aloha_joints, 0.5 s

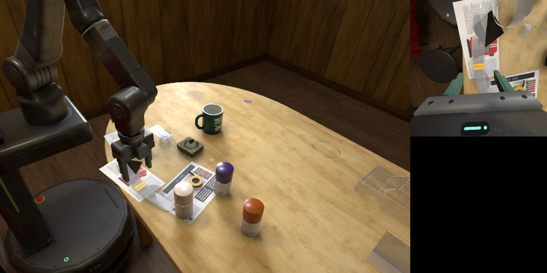R joints 66 44 95 0 41 16, 187 -451 74, 0 -1 -100, 99 14 0, 70. Torso joints 416. Camera -54 -1039 680, 51 60 -61, 78 -63 3
[1.155, 0.762, 1.660, -0.005, 0.711, 0.278, 0.64, 0.416]

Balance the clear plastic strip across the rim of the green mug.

[1.159, 0.794, 1.654, 0.005, 0.691, 0.268, 0.58, 0.416]
